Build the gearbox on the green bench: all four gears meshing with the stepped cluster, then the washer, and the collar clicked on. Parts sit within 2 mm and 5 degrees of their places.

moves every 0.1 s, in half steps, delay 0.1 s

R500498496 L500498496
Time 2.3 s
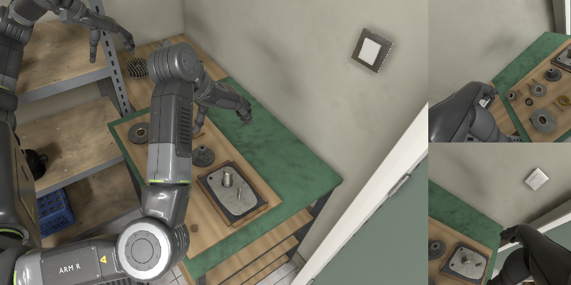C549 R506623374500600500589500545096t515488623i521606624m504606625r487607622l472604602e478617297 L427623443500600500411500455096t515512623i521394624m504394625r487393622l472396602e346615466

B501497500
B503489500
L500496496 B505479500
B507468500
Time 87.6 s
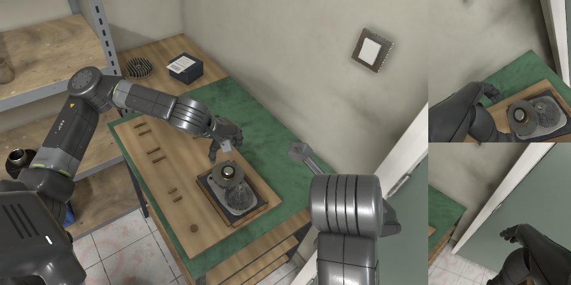C549 R562622308500600500589500545096t515488623i521606624m504606625r487607622l472604602e534617230 L510656379499600501426500433070t515496625i524410626m506411626r490460566l479461559e424622400

L494484494
L498492496
hold
hold
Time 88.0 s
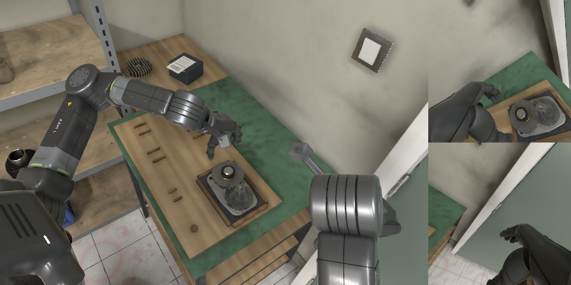C549 R562623308500600500589500545096t515488623i521606624m504606625r487607622l472604602e534617230 L509652378499600501426500433070t515496625i524410626m506411626r490460566l479461559e423620400

L498498498
hold
hold
L498500498
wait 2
L498498498
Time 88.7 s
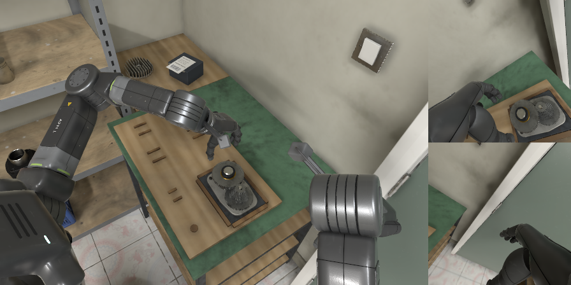C549 R562623308500600500589500545096t515488623i521606624m504606625r487607622l472604602e534616230 L509653378499600501426500433070t515496625i524410626m506411626r490460566l479461559e423620400

hold
hold
hold
hold
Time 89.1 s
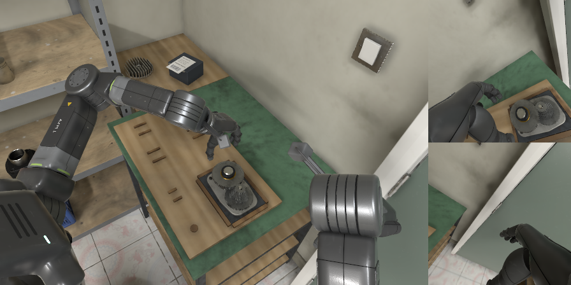C549 R562623308500600500589500545096t515488623i521606624m504606625r487607622l472604602e534616230 L509653378499600501426500433070t515496625i524410626m506411626r490460566l479461559e423620400

hold
hold
hold
hold
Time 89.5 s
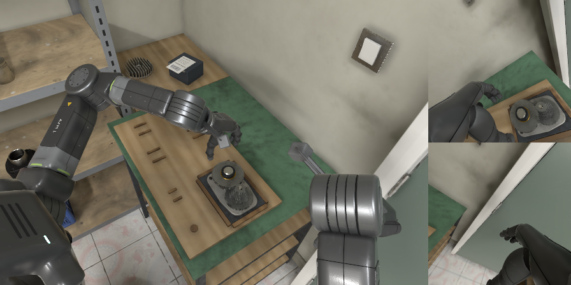C549 R562623308500600500589500545096t515488623i521606624m504606625r487607622l472604602e534616230 L509653378499600501426500433070t515496625i524410626m506411626r490460566l479461559e423620400

done
